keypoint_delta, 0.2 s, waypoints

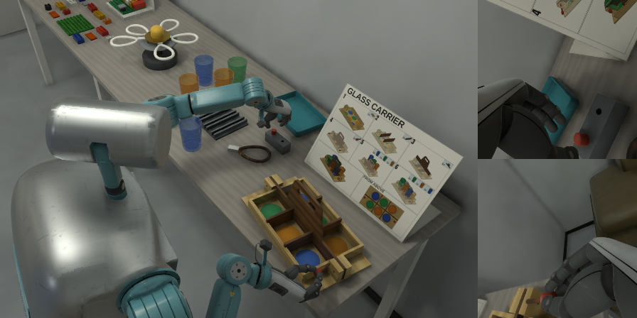R 199 1009 625, 73 30 62, 53 33 -78, 7, tips 16 36 124, 21 55 125, 4 60 126. L 131 998 1195, -12 95 29, -93 0 -38, 32, tips 15 -23 124, 21 -70 125, 4 -70 125. Base. Camera 1086, 1 70 72, 100 -1 0

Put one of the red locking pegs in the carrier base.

R492527500516490486506489496t500508497i500497499m501494498 L500500500495499498504499502t500501500i500500500m500500500
